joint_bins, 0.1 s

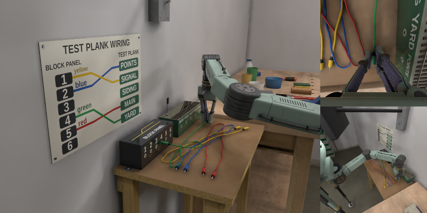R joints -21 99 81 83 -98 -100 34, 761 -206 891, 0 0 -100, 99 -13 0, 10. Torso joints 588. Base. Camera 409 970 1304, 43 -86 -28, -90 -44 0

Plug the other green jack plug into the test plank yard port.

127 133 128 126 123 127 108 1 128 128 128 128
